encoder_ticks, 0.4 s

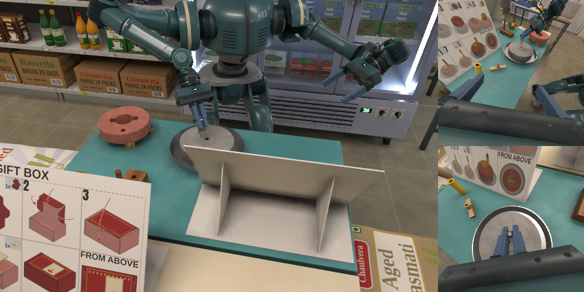R joints -42 121 33 131 -121 43 68, 467 -234 125, 62 16 -77, 26 -97 1, 9. L joints 57 46 -32 87 -66 87 -56, 504 181 213, 2 -85 -52, -100 0 -4, 110. Torso joints 315. Base. Camera 1326 -375 722, -77 17 -62, 22 98 0
1571,3423,2427,3536,668,2534,2818,9,2699,2571,1684,3042,1297,3039,1414,110,315,0,0,2048

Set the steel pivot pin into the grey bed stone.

1552,3441,2443,3554,645,2536,2850,0,2699,2571,1684,3042,1297,3039,1414,110,315,0,0,2048
